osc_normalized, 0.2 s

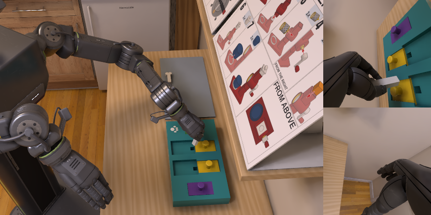R 544 -165 414, 0 0 -100, 100 0 0, 81, tips 13 -10 103, 18 89 104, 3 90 105, -11 90 102, -24 88 86. L 620 270 128, 23 38 -89, -90 43 -5, 3, tips 13 -27 104, 13 -49 106, 5 -38 53, -9 -36 47, -18 -35 43. Base. Camera 857 -400 1093, -32 57 -76, 87 49 0

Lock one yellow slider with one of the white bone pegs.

[0.000, -0.002, 0.000, 0.000, 0.000, 0.000, -1.00, 0.000, 0.000, 0.000, 0.000, 0.000, 0.000, 0.000, 0.000, 0.000, 0.000, 0.000, 0.000, 0.000, 0.000, 0.000, 0.070, -0.187, -0.048, 0.152, -0.122, -0.309, 1.00, 0.000, 0.000, 0.000, 0.000, 0.000, 0.000, 0.000, 0.000, 0.000, 0.000, 0.000, 0.000, 0.000, 0.000, 0.000, 0.000, 0.000, 0.000]
